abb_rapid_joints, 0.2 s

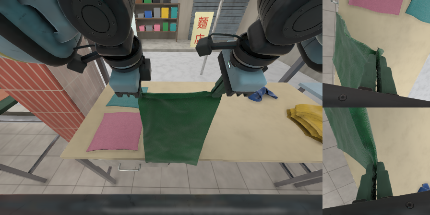R joints 133 43 -83 124 97 -97 -8, 406 -162 1204, 38 0 -92, 92 -2 38, 4. L joints 134 27 -85 117 98 -94 -1, 404 67 1202, 37 0 -93, 93 -2 37, 4. Torso joints 475. Base. Head 0 45. Camera 148 0 1398, 71 0 -71, 0 -100 0
T_ROB_R: MoveAbsJ [133.0,43.4,-82.9,124.1,97.4,-96.5,-7.7], vmax, fine, tool0;
T_ROB_R: g_MoveTo 4.2;
T_ROB_L: MoveAbsJ [134.2,26.6,-84.8,116.5,97.6,-94.4,-0.6], vmax, fine, tool0;
T_ROB_L: g_MoveTo 4.2;
Set_torso [474.8];
Set_base [0.0,0.0,0.0];
Set_head [0.0,45.0];

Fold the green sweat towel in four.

T_ROB_R: MoveAbsJ [130.0,43.1,-84.8,122.0,92.9,-94.6,-10.1], vmax, fine, tool0;
T_ROB_R: g_MoveTo 0.0;
T_ROB_L: MoveAbsJ [132.2,26.4,-87.7,114.3,94.1,-91.9,-3.0], vmax, fine, tool0;
T_ROB_L: g_MoveTo 1.6;
Set_base [0.0,-0.1,0.0];
Set_head [0.0,45.1];
